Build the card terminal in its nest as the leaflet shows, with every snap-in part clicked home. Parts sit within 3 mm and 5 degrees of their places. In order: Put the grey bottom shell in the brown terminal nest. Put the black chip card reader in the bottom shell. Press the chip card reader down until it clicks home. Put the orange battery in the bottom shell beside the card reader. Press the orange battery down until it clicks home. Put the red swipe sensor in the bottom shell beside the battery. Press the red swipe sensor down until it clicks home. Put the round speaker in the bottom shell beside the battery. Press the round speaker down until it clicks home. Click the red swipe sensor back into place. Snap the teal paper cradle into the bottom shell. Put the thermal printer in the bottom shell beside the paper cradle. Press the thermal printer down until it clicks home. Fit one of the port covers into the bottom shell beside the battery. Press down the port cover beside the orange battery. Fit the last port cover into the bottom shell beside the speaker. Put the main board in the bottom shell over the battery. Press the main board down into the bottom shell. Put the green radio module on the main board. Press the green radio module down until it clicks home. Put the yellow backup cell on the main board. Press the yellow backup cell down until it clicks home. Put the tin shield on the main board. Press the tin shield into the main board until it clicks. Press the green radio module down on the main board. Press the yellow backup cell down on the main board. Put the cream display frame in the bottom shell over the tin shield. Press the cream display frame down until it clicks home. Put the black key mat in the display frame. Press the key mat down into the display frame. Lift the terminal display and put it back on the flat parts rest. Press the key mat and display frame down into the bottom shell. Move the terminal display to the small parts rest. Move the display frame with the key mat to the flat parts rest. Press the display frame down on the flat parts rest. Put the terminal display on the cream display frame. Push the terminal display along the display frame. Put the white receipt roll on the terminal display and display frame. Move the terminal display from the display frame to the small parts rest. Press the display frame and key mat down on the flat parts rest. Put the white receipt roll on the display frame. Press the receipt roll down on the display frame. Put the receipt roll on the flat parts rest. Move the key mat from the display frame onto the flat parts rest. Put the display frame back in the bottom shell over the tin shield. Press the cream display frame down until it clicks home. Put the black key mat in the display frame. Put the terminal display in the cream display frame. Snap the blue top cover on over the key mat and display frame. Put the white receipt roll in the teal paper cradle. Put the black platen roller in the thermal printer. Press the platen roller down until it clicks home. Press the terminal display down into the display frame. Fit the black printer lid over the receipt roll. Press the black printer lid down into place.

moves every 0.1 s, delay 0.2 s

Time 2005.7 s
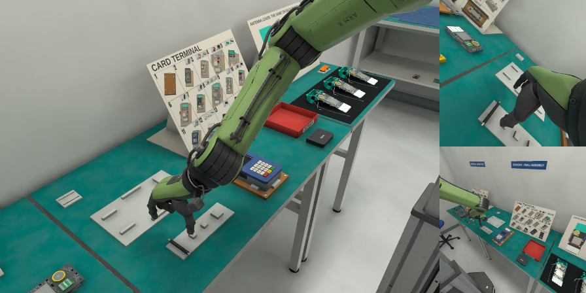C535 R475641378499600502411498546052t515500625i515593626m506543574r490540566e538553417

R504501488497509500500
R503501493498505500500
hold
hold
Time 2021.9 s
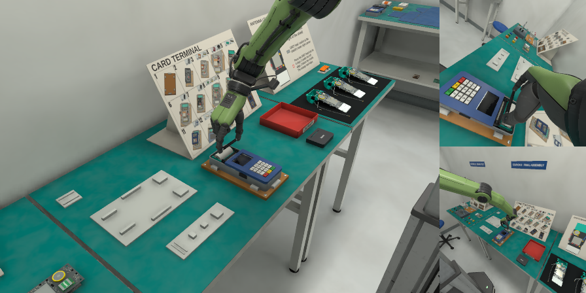C535 R510633447502600500436501423042t515507624i515583626m506545563r490543556e546530428

R502498503
hold
R500500500
hold
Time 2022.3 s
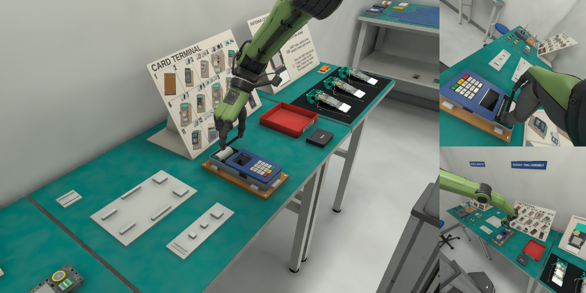C535 R511632448501600500438501422042t516507624i515584626m506545563r490543556e547531428

Rt499509500
hold
R500505500e500506500
R500513500e500514500
R500519500e500520500
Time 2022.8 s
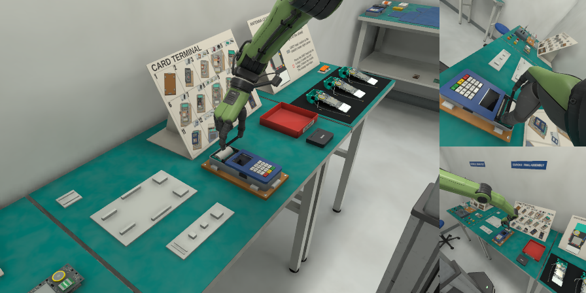C535 R511632448501600500438501422042t515507624i515583626m506545563r490543556e547531428

R500519501e500520500
R500513501e500514500
hold
R500500499
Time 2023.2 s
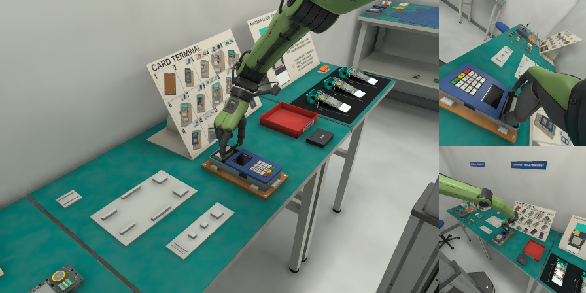C535 R511639448501600500438501422042t515507624i515583626m506545563r490543556e547537428

hold
hold
hold
hold
hold
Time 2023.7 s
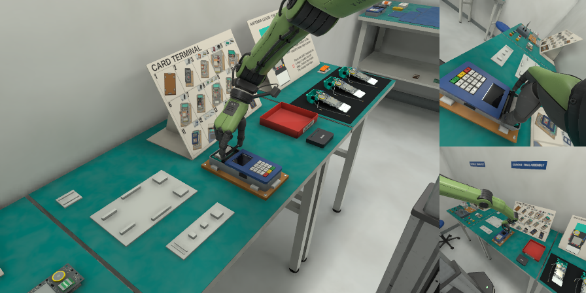C535 R511640448501600500438501422042t515507624i515583626m506545563r490543556e547539428

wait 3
R500501500
R499501500t501508500i501492499
R498501500t501507500i501493499
R498501501500501500500t500506500
Ri500494500m500499501r500500501
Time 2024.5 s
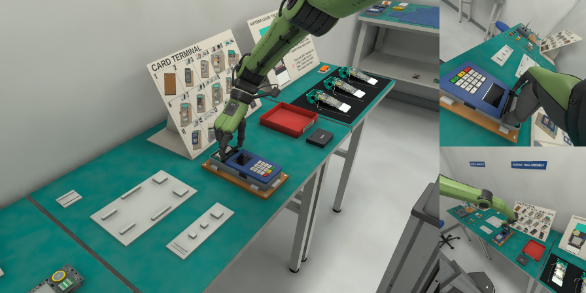C535 R511640448501600500438501422042t515507624i515583625m506545563r490543556e547539428

Rr500499501
Rt500506500i500495500m500499502r500499501
Rr500499501
hold
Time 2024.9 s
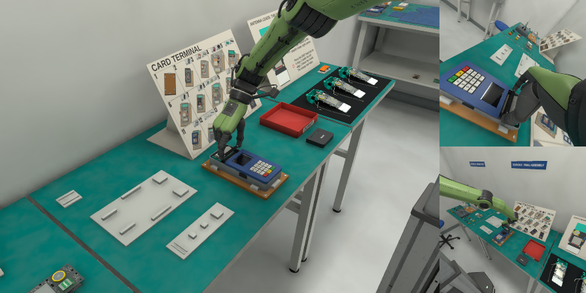C535 R510640449501600500437501422042t515507624i515584625m506544564r490542557e546540428

Rr500500501
R500500499m500500501
Rt500505500
R500499499
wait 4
R500501500
R500502500
R500503500
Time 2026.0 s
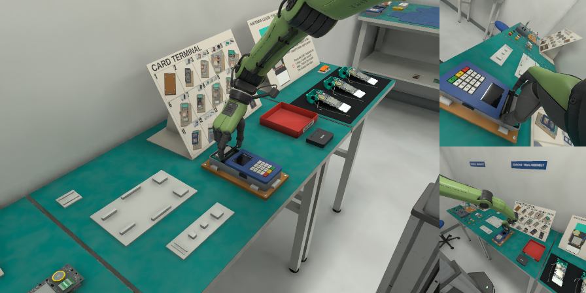C535 R510640448501600500437501422042t515507624i515584625m506544566r490542558e546540428

R500503500
R500502500
hold
hold
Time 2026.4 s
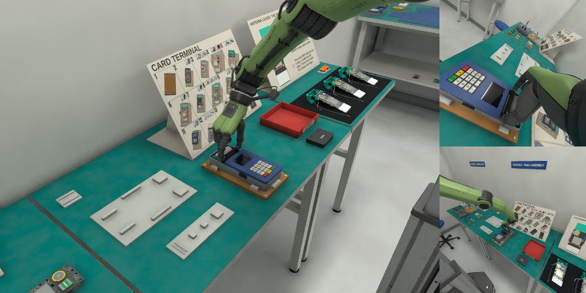C535 R510641448501600500437501422042t515507624i515584625m506544566r490542558e546541428

hold
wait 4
R501501500501498501500
hold
R500501500501498501500
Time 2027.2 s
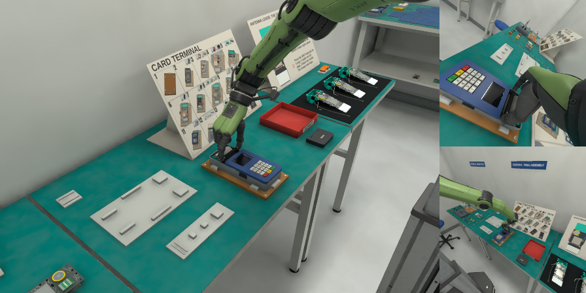C535 R510642448501600500437501422042t515507624i515584625m506544566r490542558e546541428

R500500500
hold
hold
hold
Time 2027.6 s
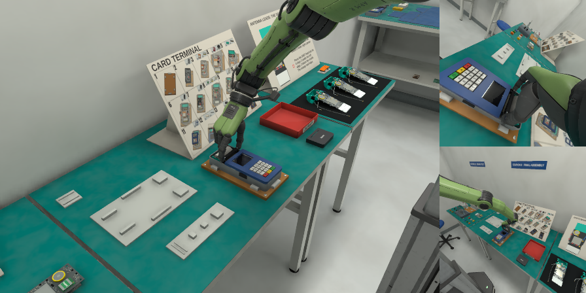C535 R510642449499600502439501421042t515507624i515584625m506544566r490542558e547541428

R500501500
R500502500
R500502500
R500501500
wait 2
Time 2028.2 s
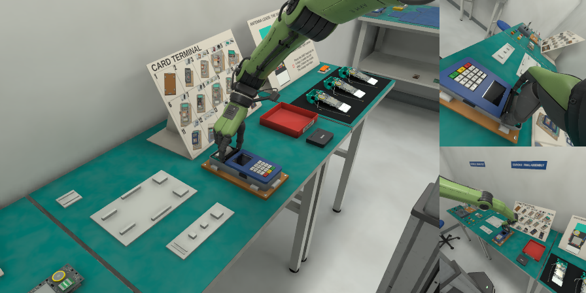C535 R510643449499600501439501421042t515507624i515584625m506544566r490542558e547541428

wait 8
Rt500504500i500496500
Rt500501500i500499500
Rt500499500i500501500
Rt500498500i500502500
Rt500497500i500504500
Rt500496500i500504500
Rt500498500i500505500m500500504r500499503
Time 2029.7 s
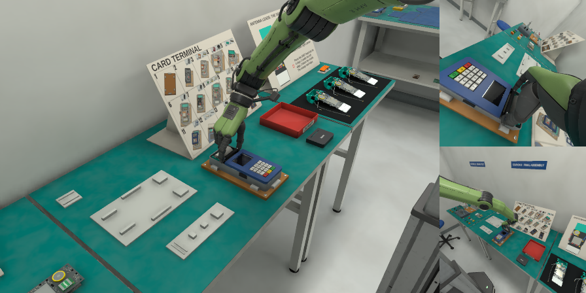C535 R510643449499600501439501421044t515505624i515585625m506544566r490542558e547541428

Rm500500506r500499505
Rm500500506r500499505
Rm500500504r500499504
Rr500499503
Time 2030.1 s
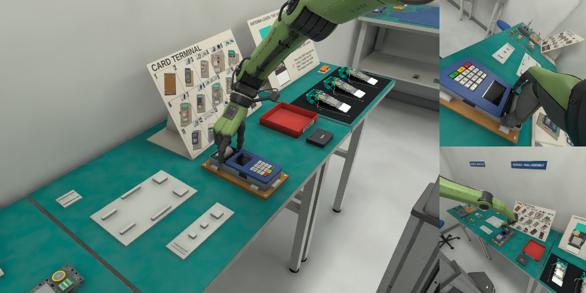C535 R510643449499600502439501421050t515502624i514591625m506544570r490541561e547541428

Rm500500501
hold
hold
R500497500
R500492500e500492500
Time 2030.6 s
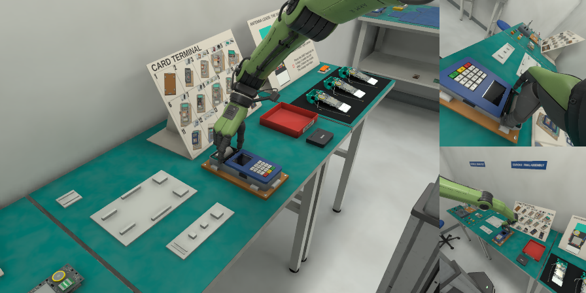C535 R510643449499600502439501421050t515502624i514591625m506544574r490540566e547541428

R500487500e500487500
R501488499e501487500
R501494498
hold
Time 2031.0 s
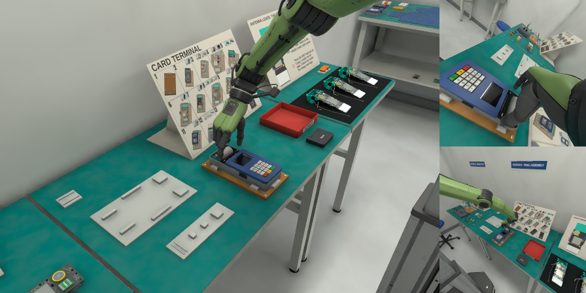C535 R510639449499600502439501421050t515502624i514591625m506544574r490540566e546539428

hold
hold
hold
hold
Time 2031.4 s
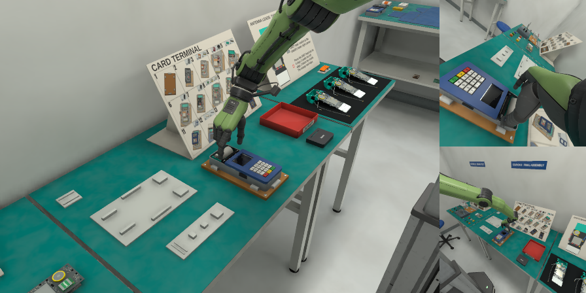C535 R510638448500600501439501421050t515502624i514591625m506544574r490540566e547537428

hold
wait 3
Rt500505500i500495500
Rt500513500i500487500
Ri500487500
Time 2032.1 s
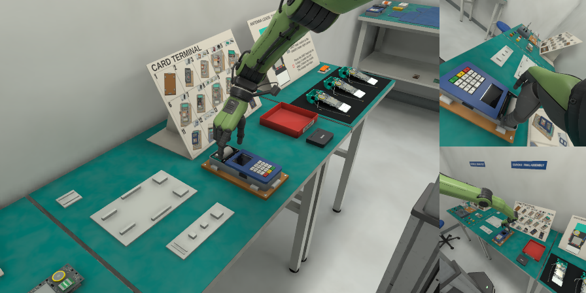C535 R510638449500600501439501421050t515502624i514591625m506544574r490540566e547537428

Rt500511500i500488500
Rt500510500i500488500
Rt500509500i500489500
Rt500509500i500495500m500500501
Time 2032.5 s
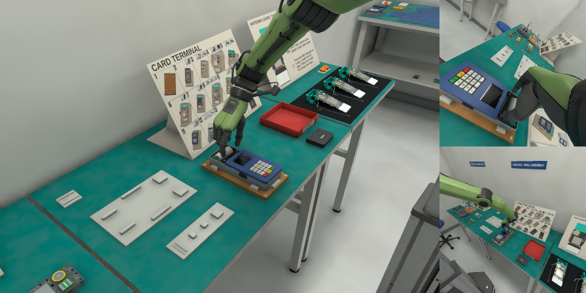C535 R510638448500600501439501421030t515515624i515577625m506544574r490540566e547537428

Rt500499500
Rt501503499i501493499m500500499r500500499
Rt500502500i500497500m499500500r500500501
Rt500503500i500498500m499500500r500501500
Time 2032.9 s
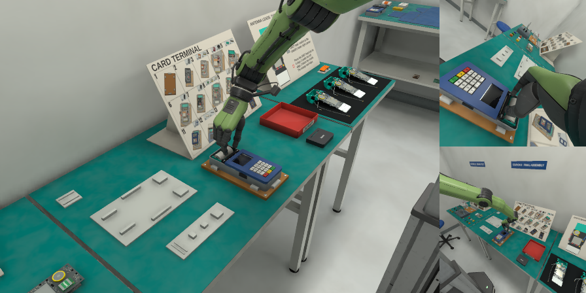C535 R510638448500600501439501421016t515525624i515568625m506544574r490540566e547537428

Rt500505499i500497499m500500498r500501498
Rt500501500i500499500m501500500r500500501
Rt500504499i500496499m501500499r500500499
Rt500500501i500503501m500500502r500500501
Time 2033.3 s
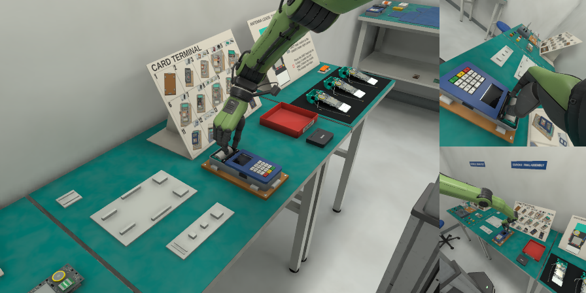C535 R510638448500600501439501421010t515528624i515563625m506544573r490541565e547537428

hold
hold
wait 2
R500500500
R500501500
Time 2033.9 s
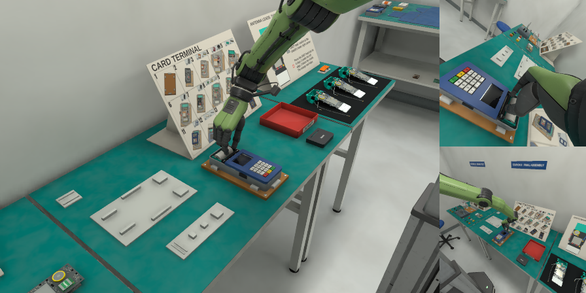C535 R510638448500600501439501421011t515528625i516565626m506543574r490541566e547537428

R500503500
R500504500
R500504500
R500503500
R500503500
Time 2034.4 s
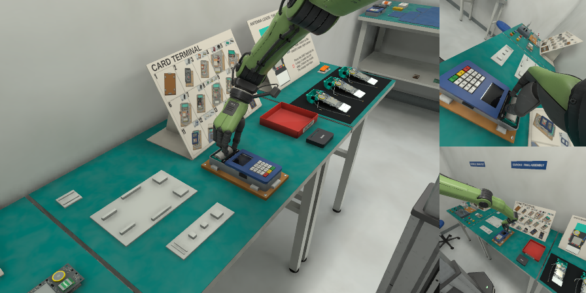C535 R510640449499600502439501421011t515528625i516565626m506543574r490541566e547538428

R500502500
hold
hold
hold
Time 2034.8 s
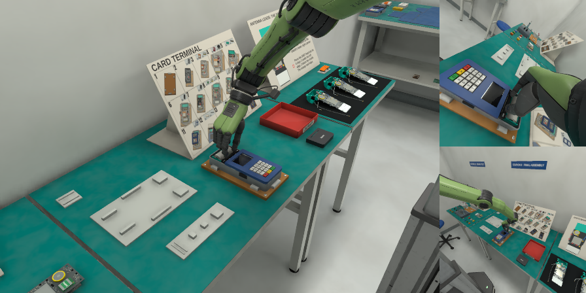C535 R510641449499600502439501421011t515528625i516565626m506544574r490541566e547539428

R501501499
R501502499
R500503500e500504500
R500504500
R500500500
Ri499500500
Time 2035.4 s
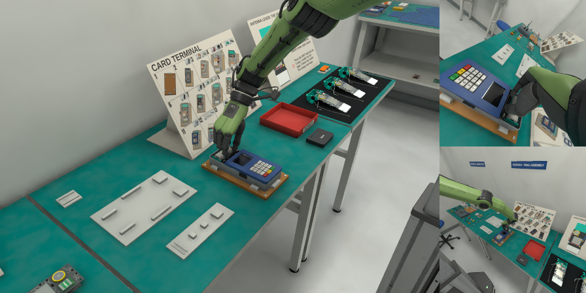C535 R511641448499600501439501421011t515528625i516565626m506544574r490541566e547540428

hold
hold
hold
hold
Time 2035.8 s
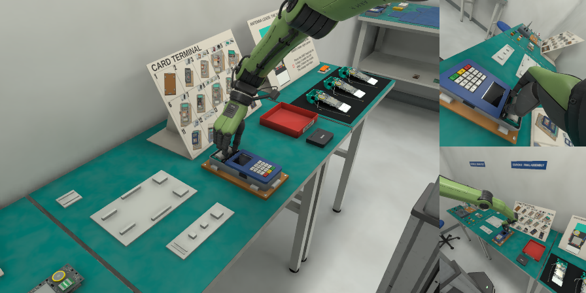C535 R510641448500600501439501421011t515528625i515565625m506544574r490541566e546540428

hold
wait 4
R500497500i500501500e501496499
R500490500e501489499
R500482499e501482500
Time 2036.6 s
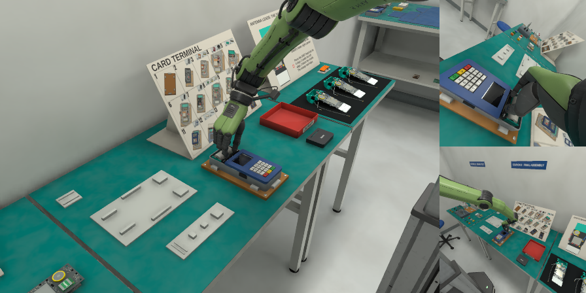C535 R511641448500600501439501421011t515528625i515565625m506544574r490541566e546540428

R501478499e500478500
R501478499e501479500
R501485500e500485500
R500493500
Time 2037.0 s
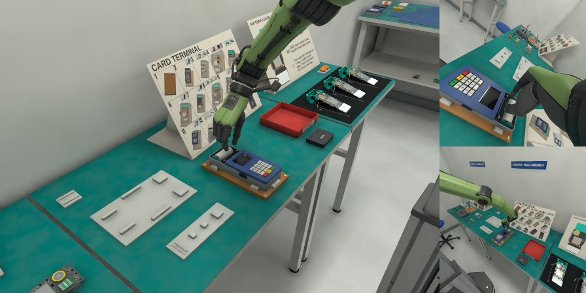C535 R510634448499600502439501421011t515528625i515566625m506544575r490541566e547534428

R500499500
hold
hold
hold
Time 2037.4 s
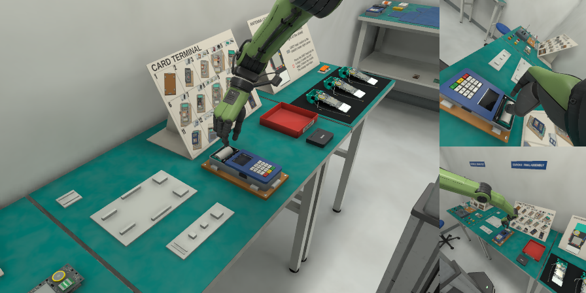C535 R511631448500600501439501421011t515528625i515566625m506544575r490541566e547530428

R508506494t500501500i500498500
R516514489500501500500t500506499i500495499m500500499r500500499
R520518485t500504500i500497500m500500499r500499500
R519516485500501500500t500505500i501496500m499500500
R512510489i501496500m500500501r500500501
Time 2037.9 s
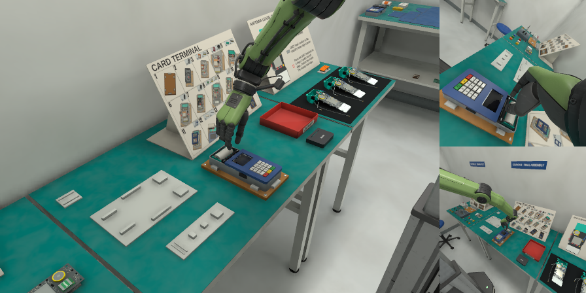C535 R514634446500600501439501421008t515530624i515564625m506544574r490541566e549531428

Rt500503499i500497499m501500500r500501500
Rt500506498i500495498m500500497r500500498
Rt500501500i500499500m499500500r500499500
Rt500503499i500497499m500500499r500500499
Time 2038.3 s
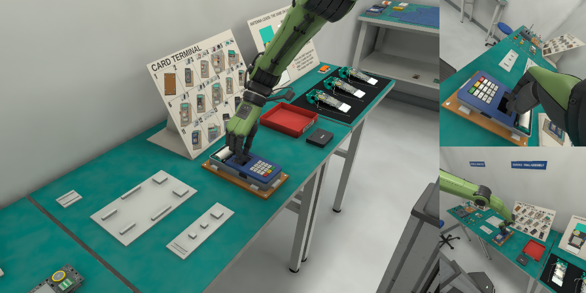C535 R519639442500600501438501422001t515535624i516559625m506543574r490540566e553532428

Ri500498500m500500497r500500497
hold
Rt500501500m500500497r500500497
Rt500501500m500500497r500501498
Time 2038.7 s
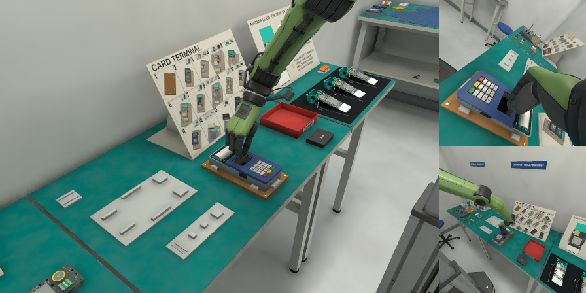C535 R519639442500600501438501422000t515539623i516555624m506544572r490540564e552532428

Rt500497501i500503501m500500504r500500504
Rt499495502i499504502m500500506
R501501500i499503501m500500505
R501502500t500498501e500503500
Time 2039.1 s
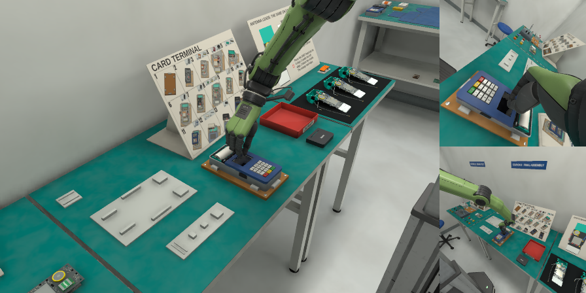C535 R519639442500600501438501422000t515539623i516556625m506543571r490540564e552532428

R500503500
R499504500e499504500
R500504500
R500505500e500505500
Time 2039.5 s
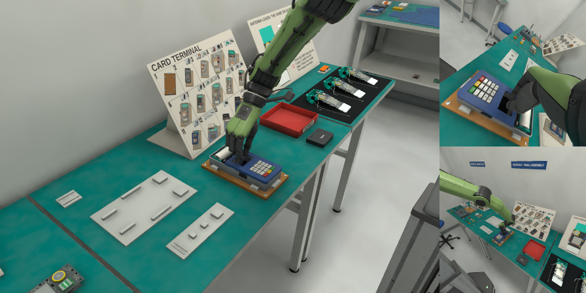C535 R519639442500600501438501422000t515535625i516558625m506544574r490540566e553533428

R500504500
R500505499e500505500
R500504500
R500500500
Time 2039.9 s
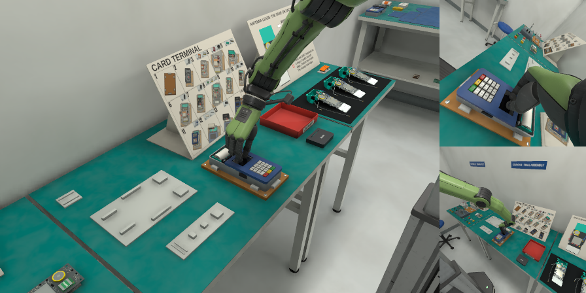C535 R519641442500600501438501422000t515535625i516558625m506544574r490540566e552535428

hold
hold
hold
hold
